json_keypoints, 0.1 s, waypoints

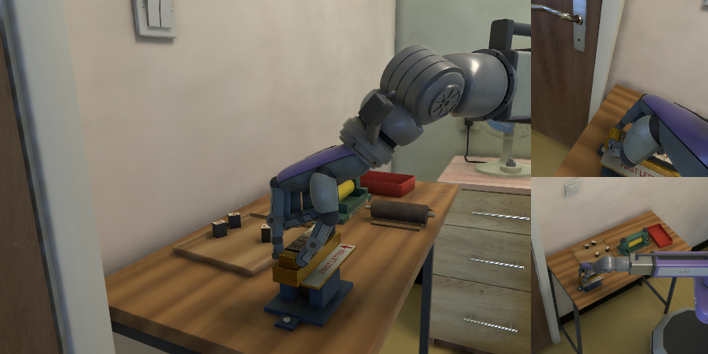R 743 61 87, 30 21 -93, 61 -79 2, 1, tips 16 32 122, 16 64 122, 7 32 70, -8 29 64, -16 31 56. Base. Camera 915 475 285, -32 -92 -24, -94 34 -4
{"arm": {"points": [707.0, 35.1, 198.0, 737.0, 68.7, 86.4, 749.5, 52.4, 86.7], "thumb": [15.8, 32.4, 121.8], "index": [15.5, 64.0, 122.2], "middle": [6.7, 31.9, 70.2], "ring": [-7.6, 28.9, 64.5], "little": [-16.5, 30.5, 56.2]}, "base": [0.0, 0.0, 0.000]}

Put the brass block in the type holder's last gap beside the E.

{"arm": {"points": [708.3, 33.5, 198.0, 737.7, 68.6, 86.6, 749.9, 52.7, 86.6], "thumb": [15.8, 35.4, 120.8], "index": [15.5, 61.0, 121.2], "middle": [6.6, 31.8, 70.0], "ring": [-7.9, 29.3, 63.1], "little": [-15.7, 30.6, 57.8]}, "base": [-0.1, -0.2, 0.000]}
